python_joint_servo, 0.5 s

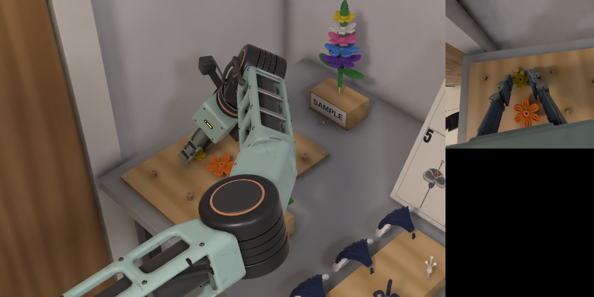R joints 33 85 80 62 126 -63 -57, 707 117 26, 13 53 -84, 97 -22 0, 36. Torso joints 307. Base. Camera -152 -437 919, 65 38 -66, 46 -89 -6
arm.servo_j([0.575, 1.489, 1.391, 1.086, 2.206, -1.093, -0.999])
arm.gripper.move(0.036)
torso.move(0.307)
base.move(0.000, 0.000, 0.000)

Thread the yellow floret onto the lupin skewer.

arm.servo_j([0.575, 1.486, 1.392, 1.087, 2.207, -1.095, -0.997])
arm.gripper.move(0.034)
